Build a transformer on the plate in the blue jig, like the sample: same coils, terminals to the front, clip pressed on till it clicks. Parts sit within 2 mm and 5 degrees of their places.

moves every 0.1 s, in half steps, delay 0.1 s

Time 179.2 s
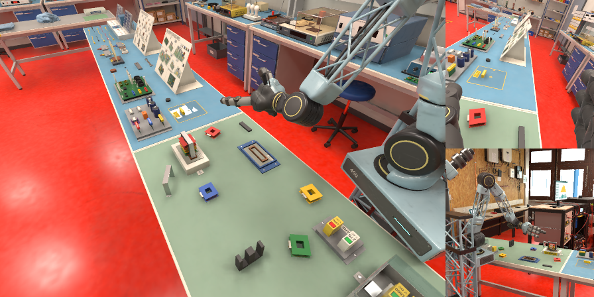C543 R520597436453522586584480551153t500408676i530590678m500590678r470590678e620489385

hold
B495500500
B482500500
B466500500
B453500500
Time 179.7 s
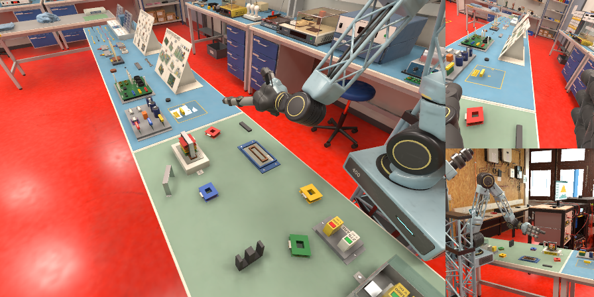C543 R529597438454522586584480550153t500408676i530590678m500590678r470590678e626489387

B448500500
B452500501
B464500501
B481500500
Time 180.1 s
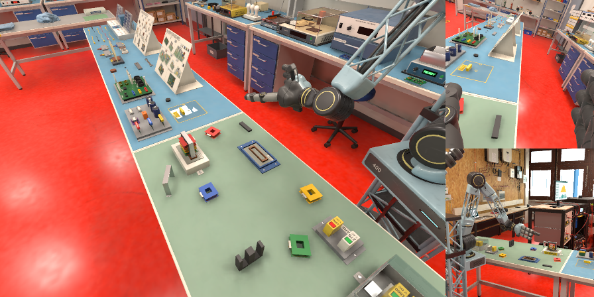C543 R545597442453522586584480551153t500408676i530590678m500590678r470590678e645489391

hold
hold
hold
hold
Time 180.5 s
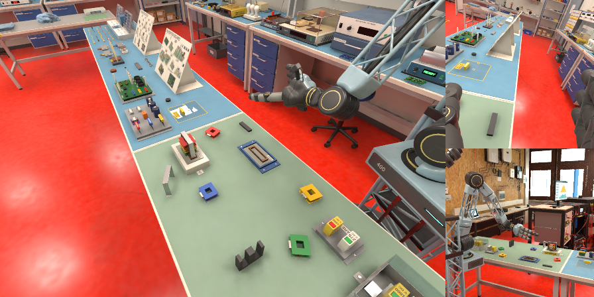C543 R546597442453522586584480551153t500408676i530590678m500590678r470590678e647489391

hold
hold
R500496500e500496500
R500486500e500486500
R500472500e500472500
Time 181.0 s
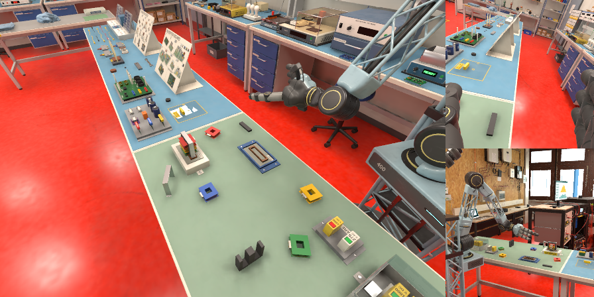C543 R546596442453522586584480551153t500408676i530590678m500590678r470590678e647488391

R500458500e502460496
R500448500e508454487
R500448500e508454487
R502454499e503456493
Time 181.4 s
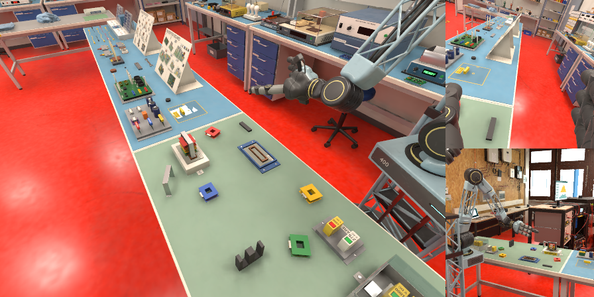C543 R546588442453522586584480551153t500408676i530590678m500590678r470590678e648479389

R500456500e502456496
R500458500e499458503
R500458500e499458503
R501460502e498458501
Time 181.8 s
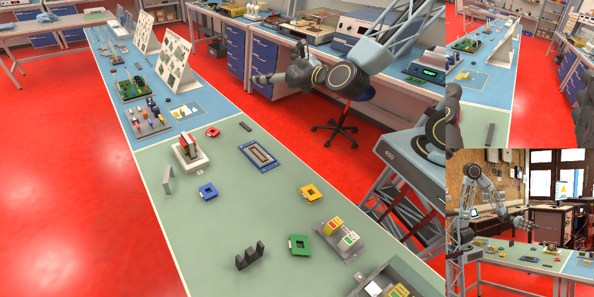C543 R546578442453522586584480551153t500408676i530590678m500590678r470590678e648470389

R500458500e498458501
R500456500e500456500
R500456500e500456500
R500456500e498456501
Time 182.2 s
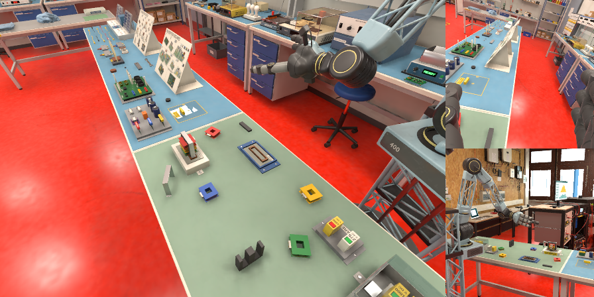C543 R546569442453522586584480551153t500408676i530590678m500590678r470590678e648461388

R500458500e496456505
R500462500e493458512
R500472500e487464520
R500484500e491478515
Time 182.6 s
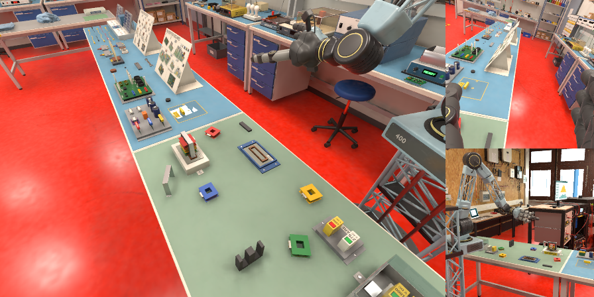C543 R546561442453522586584480551153t500408676i530590678m500590678r470590678e647452390

hold
hold
hold
hold
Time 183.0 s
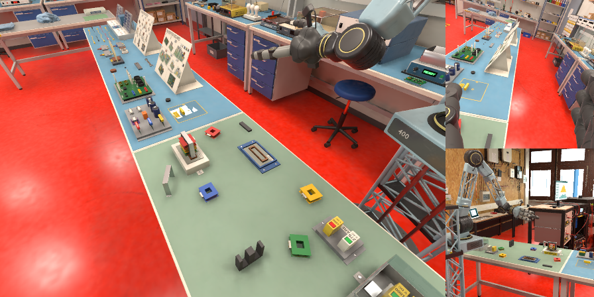C543 R546560442453522586584480551153t500408676i530590678m500590678r470590678e646452391

hold
hold
R496500498500498500500
R491502497498496501500
R484504494497494502500
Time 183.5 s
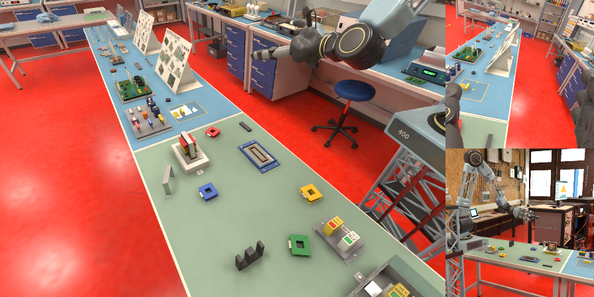C543 R545560441452522585583481552153t500408676i530590678m500590678r470590678e646452392

R477504491496492501500
R470506487494490502500e496500493
R465508483492488503500e496500491
R460508479491486501500e494500492
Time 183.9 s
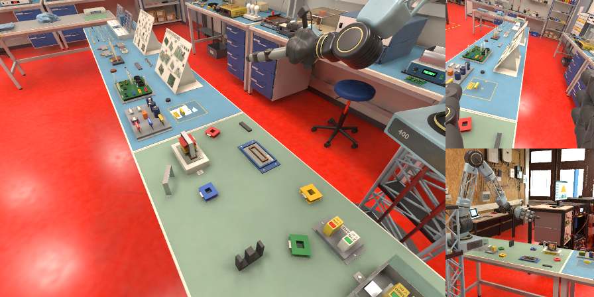C543 R538562438445525580579484559153t500408676i530590678m500590678r470590678e645452391

R456510477489484502500e496500493
R451510473489480502500e496500493
R447512468488478501500e496500493
R447512463487478499500e494500492
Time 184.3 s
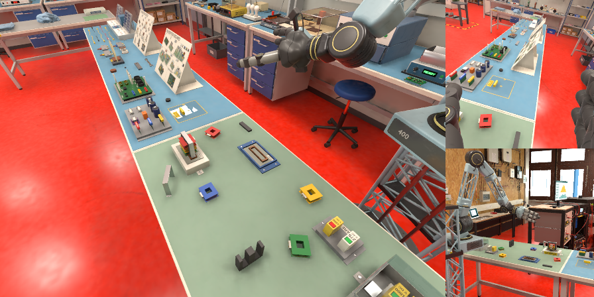C543 R528565432435531570571490570153t500408676i530590678m500590678r470590678e644452391

R447514460487478499500e493500493
R447516456486476497500e493500490
R446516452485474496500e493500490
R449516448485474496500e493500490
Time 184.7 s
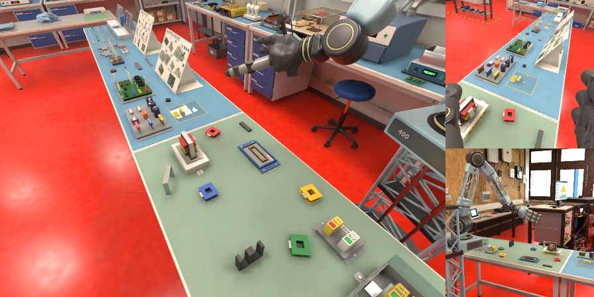C543 R518568423427537557560495580153t500408676i530590678m500590678r470590678e642452389

R453520447484474494500e493500490
R456520445486472493500e493500490
R461520444486472490500e493500490
R468522444487474487500e492500488
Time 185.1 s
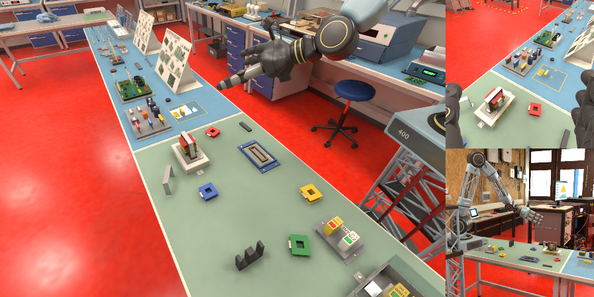C543 R509573411420546538544501590153t500408676i530590678m500590678r470590678e639452387

R471522445488474486500e492500488
R479522447489476483500e492500488
R484522451491476482500e493500490
R491522453492478481500e493500490
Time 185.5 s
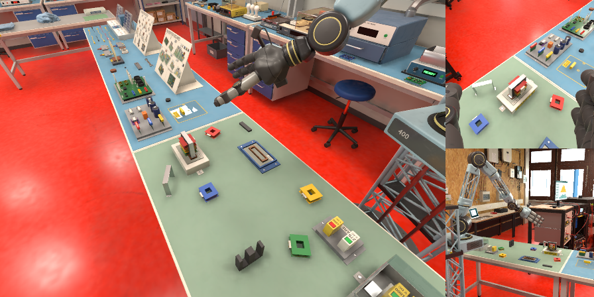C543 R504578400421558521528504596153t500408676i530590678m500590678r470590678e637453385

R497524459492480481500e492502488
R502522463494480480500e494500487
R508522468496482479500e493500490
R510520475497484478500e493502490
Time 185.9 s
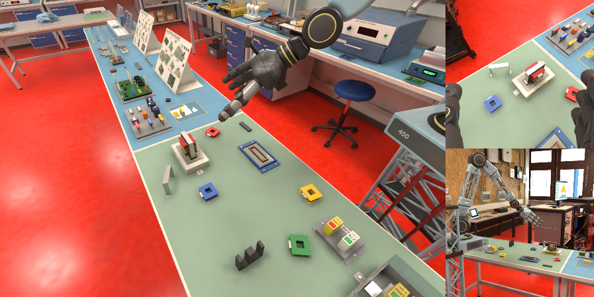C543 R504583392428569508515505599153t500408676i530590678m500590678r470590678e636453383

R513520480499486477500
R516518485500488478500
R518516488500490478500
R519514492501492480500
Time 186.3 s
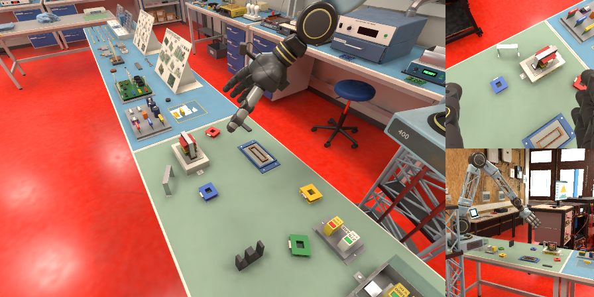C543 R508587388439579502507503600153t500408676i530590678m500590678r470590678e635453381

R518512495504492481500
R519510500505494482500
R518508502503494483500
R517506503502496484500
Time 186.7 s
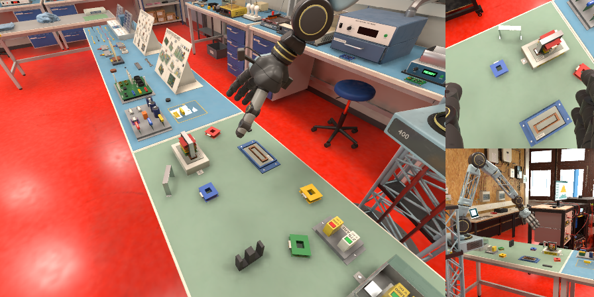C543 R512589388450586501502500600153t500408676i530590678m500590678r470590678e634453378

R515504504503498486500
R515504504504498488500
R512502504503498491500
R511502505503498493500
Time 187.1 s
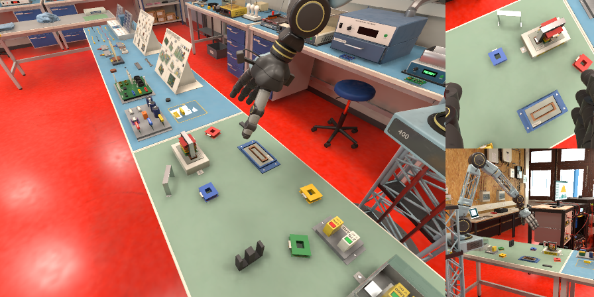C543 R515590389457590503500497600153t500408676i530590678m500590678r470590678e634453377

R507500503502498496500
R503500501502500496500
R500500500
hold
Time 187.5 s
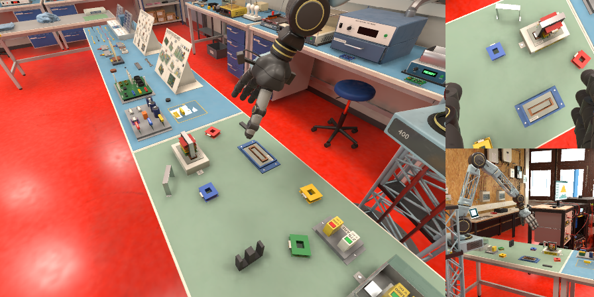C543 R516590389460591504500496600153t500408676i530590678m500590678r470590678e633453377

hold
hold
R499500498500498500500t500503500i500497500m500497500r500497500
R499502496500496500500t500506500i500494500m500494500r500494500
R501502490502496499500t500509500i500491500m500491500r500491500
